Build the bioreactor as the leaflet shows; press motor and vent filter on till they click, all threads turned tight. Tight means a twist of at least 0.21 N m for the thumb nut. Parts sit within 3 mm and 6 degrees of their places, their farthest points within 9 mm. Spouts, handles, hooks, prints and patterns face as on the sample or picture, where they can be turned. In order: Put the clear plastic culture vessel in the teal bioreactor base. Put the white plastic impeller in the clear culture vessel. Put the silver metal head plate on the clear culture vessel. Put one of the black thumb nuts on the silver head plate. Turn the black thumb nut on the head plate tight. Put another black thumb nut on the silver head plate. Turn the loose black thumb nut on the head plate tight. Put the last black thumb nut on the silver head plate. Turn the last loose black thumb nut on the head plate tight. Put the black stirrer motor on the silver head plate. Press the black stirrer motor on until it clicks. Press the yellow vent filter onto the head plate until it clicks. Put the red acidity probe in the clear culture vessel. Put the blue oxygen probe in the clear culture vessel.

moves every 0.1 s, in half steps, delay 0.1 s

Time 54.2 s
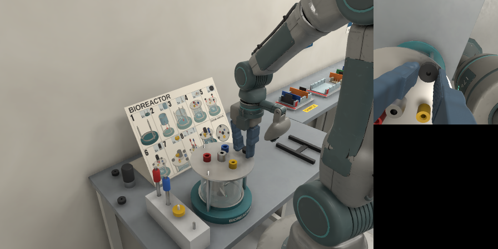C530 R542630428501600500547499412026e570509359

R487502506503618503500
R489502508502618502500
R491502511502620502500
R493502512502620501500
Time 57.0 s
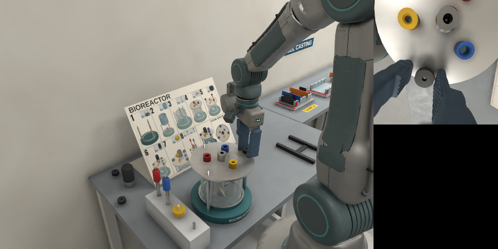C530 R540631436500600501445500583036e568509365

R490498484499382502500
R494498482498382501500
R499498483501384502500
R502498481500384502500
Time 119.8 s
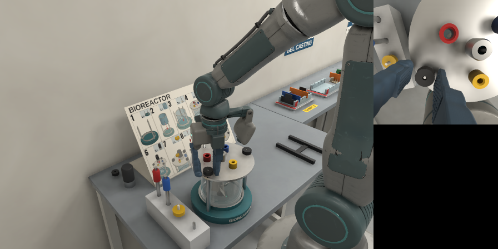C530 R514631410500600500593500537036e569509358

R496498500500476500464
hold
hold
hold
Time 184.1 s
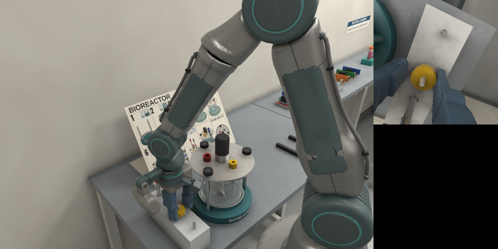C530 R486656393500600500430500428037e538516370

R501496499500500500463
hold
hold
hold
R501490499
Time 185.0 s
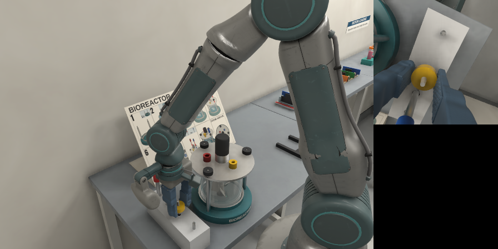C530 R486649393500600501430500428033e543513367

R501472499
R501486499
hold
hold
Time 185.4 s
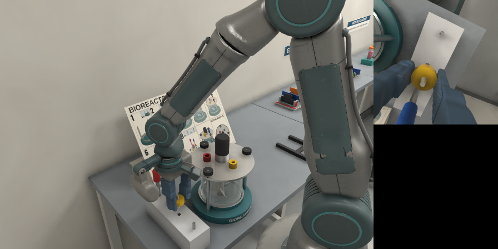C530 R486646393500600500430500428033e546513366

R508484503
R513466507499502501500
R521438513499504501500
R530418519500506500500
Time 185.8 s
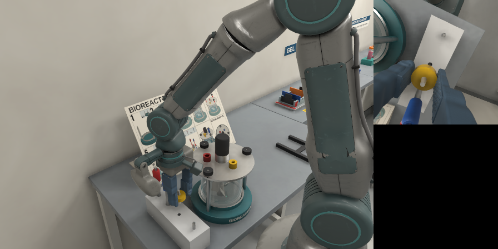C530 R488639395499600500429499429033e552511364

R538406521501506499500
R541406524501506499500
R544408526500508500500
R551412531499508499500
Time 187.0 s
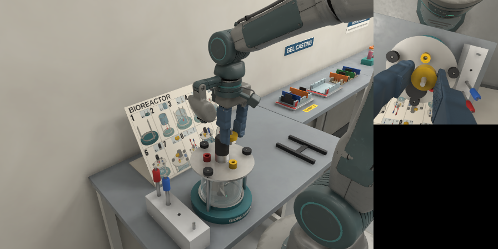C530 R525611415499600500418499442033e579509346

R506550499
R501534498
R502518497
R501508498
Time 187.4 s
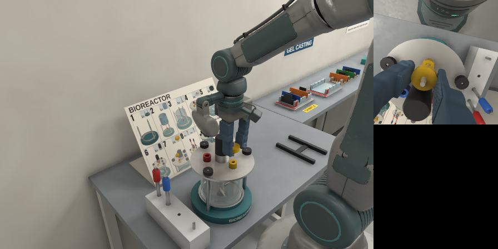C530 R526619415500600500418500442033e576509349

R501502498
hold
hold
hold
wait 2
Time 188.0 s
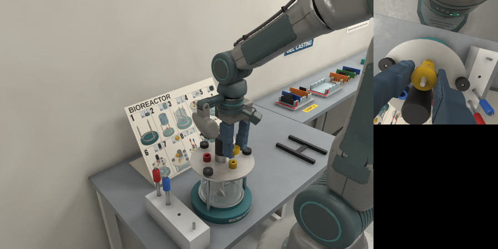C530 R526620415500600500418500442033e576509349

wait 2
R500504497
R501512496
R501518496
R502518497
R501520498
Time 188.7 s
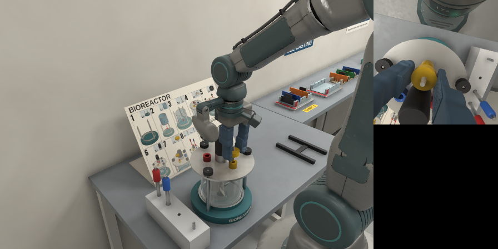C530 R525623414500600500418500442033e575509351

R501520498
R501522498
R501520498
R501522498
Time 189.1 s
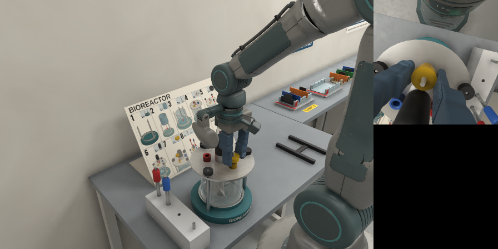C530 R526627415500600500418500442033e574508353

R501528498
R501526498
R501520498
R501508498
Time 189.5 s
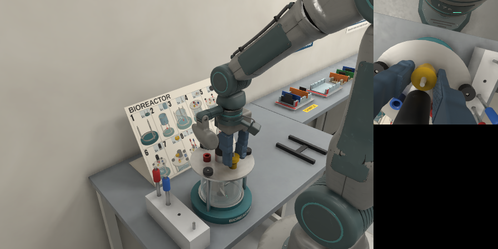C530 R526627415501600502418502442033e573508353

R501498498
R501496498
R501494498
hold
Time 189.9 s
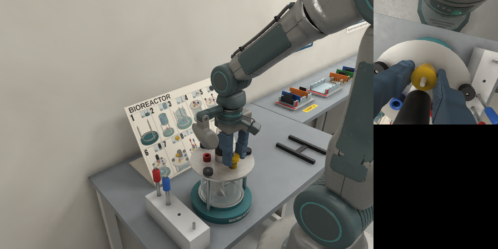C530 R526627415500600501418501442033e574509353

hold
R501494498499500502510
hold
hold
hold
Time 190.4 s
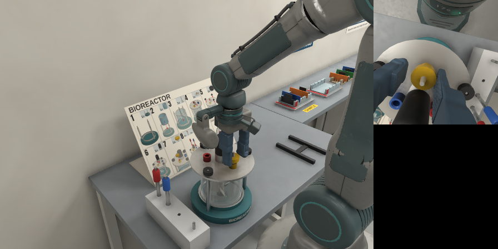C530 R525626414500600501418500442043e574508353

R501494498
R500486497
R498464496500500500488
R498434496
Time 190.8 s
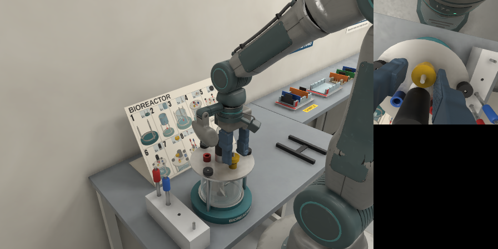C530 R525623414500600500418500442043e575509351

R492412497
R483400496
R462408495
R433432495
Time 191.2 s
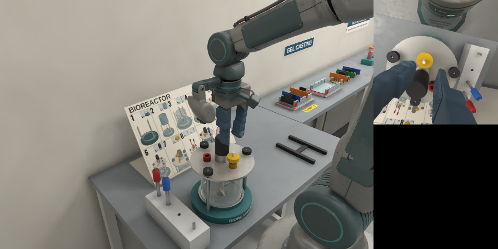C530 R521603414500600501418500442031e580509346

R411468494
R398502492
R395526493499498502500
R397542494499496502500
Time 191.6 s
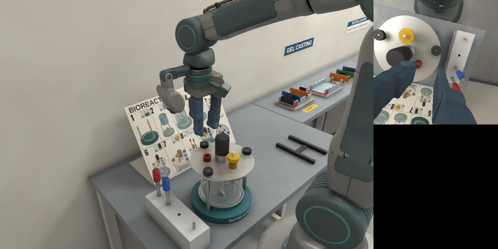C530 R500602413500600500419501442031e571508356

R405554496499494502500
R413566501500492503500
R420574503500490503500
R424576504500490503500
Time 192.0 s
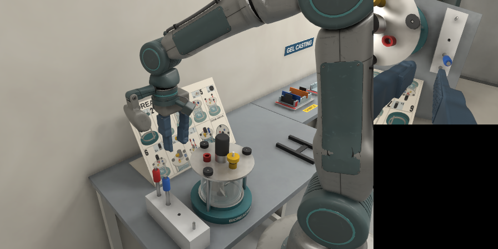C530 R481615413500600500422501438031e554511367

R435564504500492503500
R455544504500494503500
R476526501
hold
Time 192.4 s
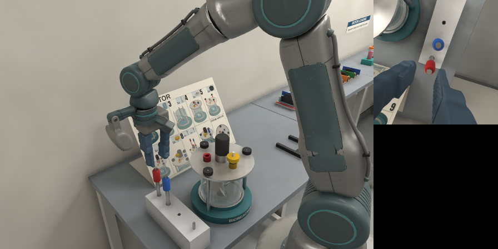C530 R470626414500600500425500434031e542515372

hold
hold
hold
hold
hold
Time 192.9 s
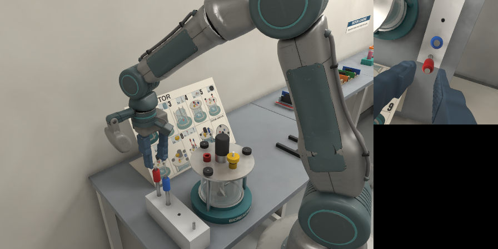C530 R470626414499600500425500434031e542515372

R503498500
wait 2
R503510500
R504522501
R503536500
R503544500
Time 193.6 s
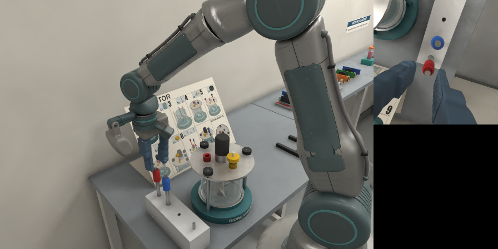C530 R470631414499600500425500434031e540515373

R503542500
R504534501
R504524501
R506514502
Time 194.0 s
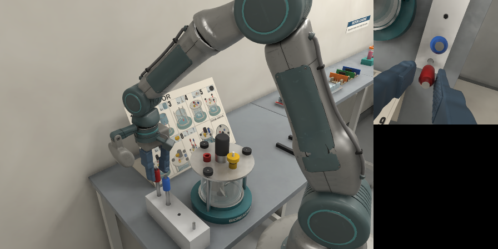C530 R470639414499600500425500434031e536517376

hold
hold
hold
R501498498500500500468
hold
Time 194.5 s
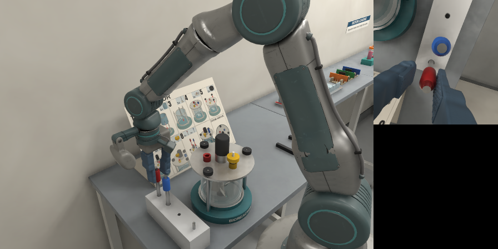C530 R470640415499600500425500434031e536517376

R503498500
hold
hold
hold
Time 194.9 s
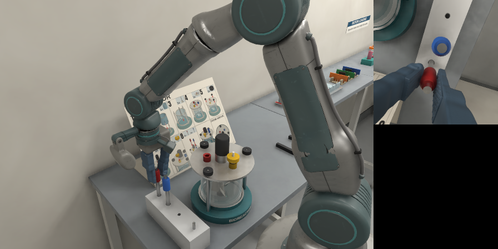C530 R470640415499600500425500434020e536517376

R501492498
R501482498
R503464500
R503444500
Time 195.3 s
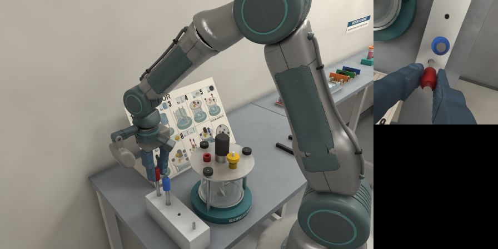C530 R470636415499600500425500434020e538517375

R503430500
R503428500
R503438500
R501456498
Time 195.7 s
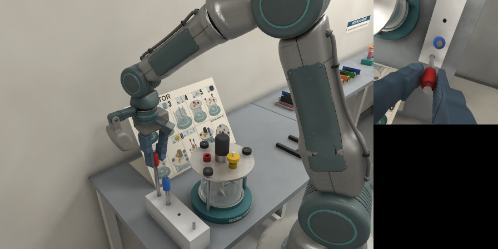C530 R471622415499600500425500434020e544514371

R501476498
hold
R503496500
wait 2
R510488501500492500500
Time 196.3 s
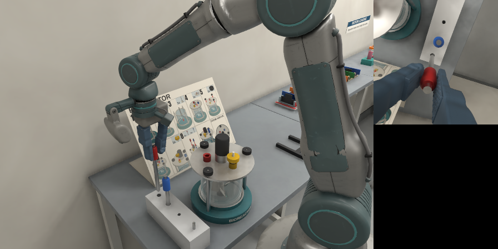C530 R471619414499600500425500434020e545514371

R523474501500484500500
R543456504500476500500
R558440504500470500500
R568432503500472500500
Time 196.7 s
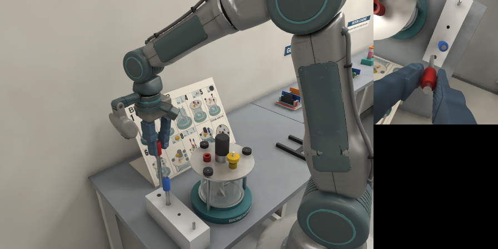C530 R477613415499600500435500424020e553511367

R571430504500478497500
R573430508500484497500
R576434512499484498500
R580442518499472498500
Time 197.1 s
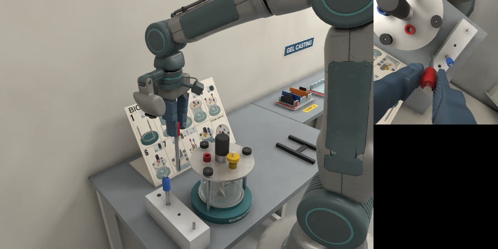C530 R492598417499600500448500415020e566509360

R580452525499458498500
R573470528501448497500
R558488526501444497500
R535500515501454498500
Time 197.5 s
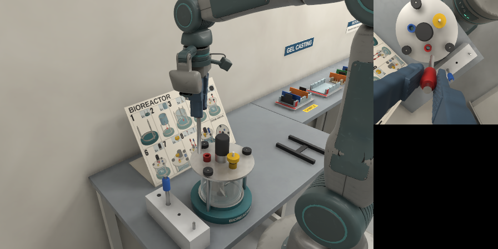C530 R508590422499600500478499402020e572508355

R515504506500470498500
R504502502500486500500
R502500500500496500500
hold
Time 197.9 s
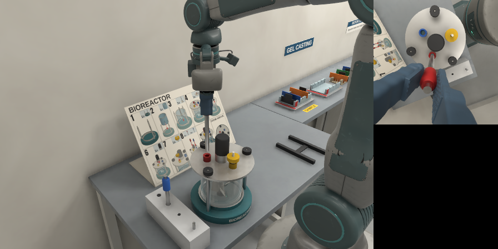C530 R511591424500600499497499400020e572508354

hold
hold
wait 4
R500506496
R500514494502498500500
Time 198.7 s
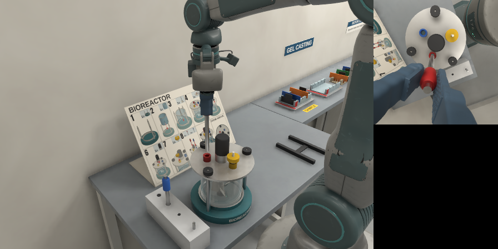C530 R511591424500600499497499400020e572508355

R500518496
R502518498
R502528498
R502538498
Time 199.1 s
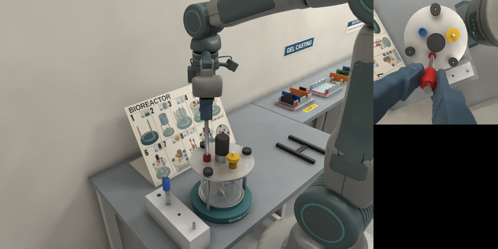C530 R511596423500600500498500400020e572508355

R502550498
R502564498
R502570498
R502570498
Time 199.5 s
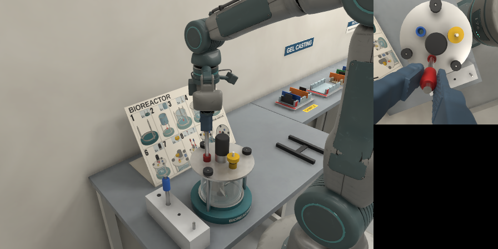C530 R510607423500600500498500400020e569509358

R502570498
R502568498
R502558498
R502544496
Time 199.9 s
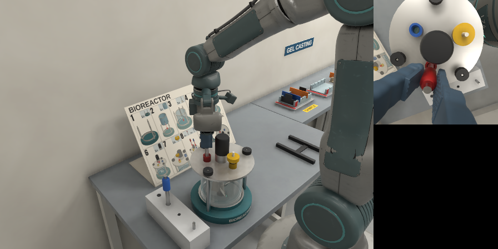C530 R510620423500600500498500400020e565509363

R502530496
R502522496
R502510498
R500500498
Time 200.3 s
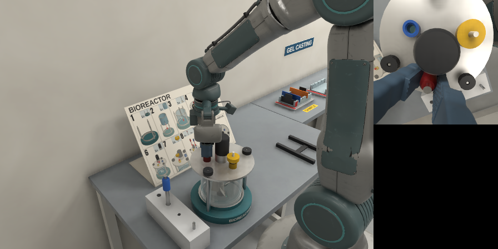C530 R511626423500600501498501400020e564509364

hold
hold
R500500496500500500511
hold
hold
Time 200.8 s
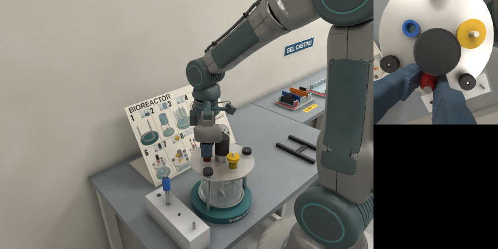C530 R511626423500600501498501400020e564509364

hold
hold
R502498500
R502494498
R502486494
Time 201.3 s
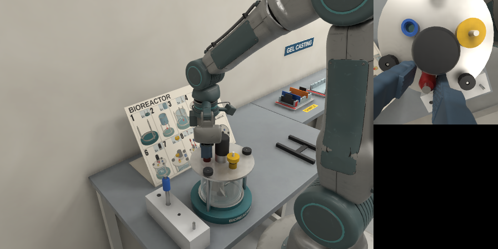C530 R510626423500600500498500400031e564509364

R502468494
R502442496
R500430498
R500434496
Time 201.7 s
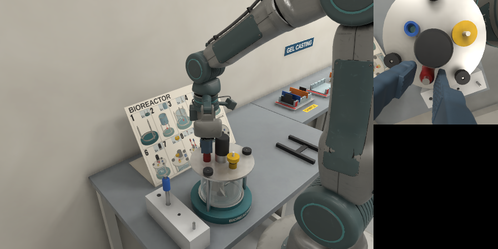C530 R510617422500600501498501400031e568509359

R486442488498498500500
R465446475
R443464459500496500500
R427492447
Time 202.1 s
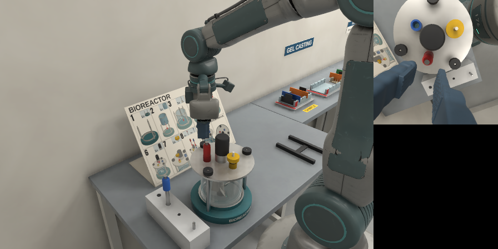C530 R505605419500600500499500400031e569508357

R424524444
R428550450500498502500
R436568458
R446578466500498502500
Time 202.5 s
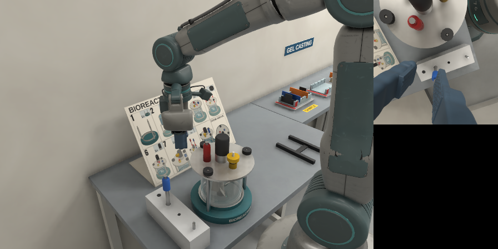C530 R489612408500600501501501400031e561509362

R458572473
R474552482498498502500
R488528492
R498510496
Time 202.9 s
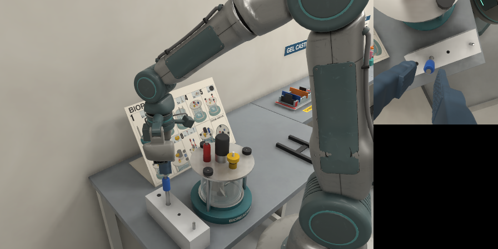C530 R481624403500600501502501400031e553511365

hold
hold
hold
hold
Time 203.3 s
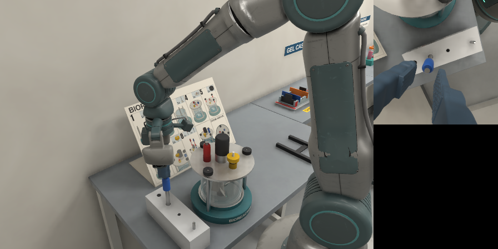C530 R480626403500600500503500400031e552511365

hold
R504498502
hold
hold
hold
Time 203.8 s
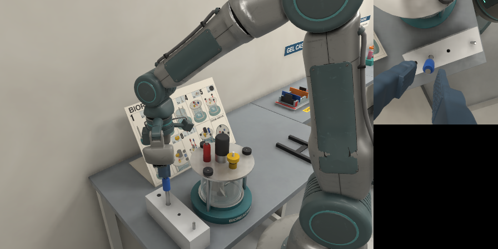C530 R481626403500600500503500400031e552511365

R502510498
R502522498
R502536498
R502542500
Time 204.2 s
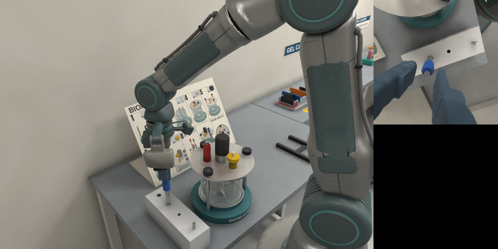C530 R481631403500600500503500400031e550512367

R500540500
R502534500
R502524502
R502514504
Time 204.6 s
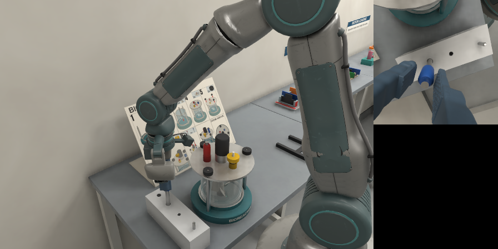C530 R480639403500600500503500400031e545513369

R502506502
hold
hold
R504496500502500500469
hold
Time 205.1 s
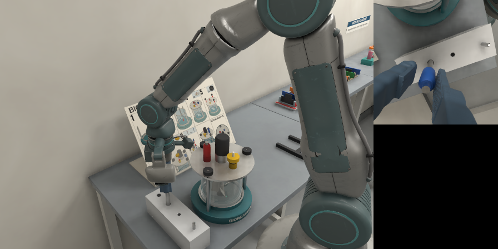C530 R480640403500600500503500400031e544513369

hold
hold
hold
R502488500
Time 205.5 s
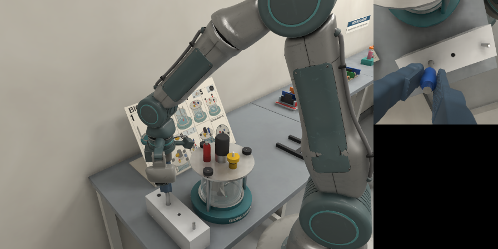C530 R481640404500600501503501400020e545513369

R502474500
R502454498
R502438498
R502428500
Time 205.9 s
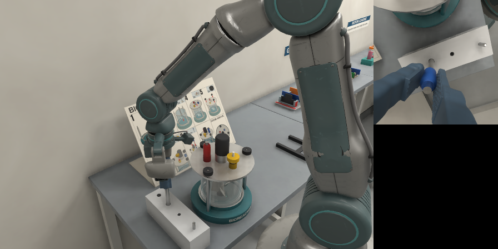C530 R481633403500600501503501400020e550512367

R502430500
R502446500
R502466500
R502484500
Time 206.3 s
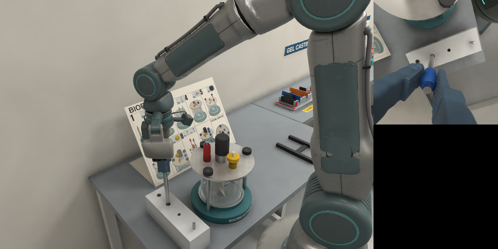C530 R481620404500600501503501400019e555510364

hold
hold
R504486506500498500500
R510470514500494500500
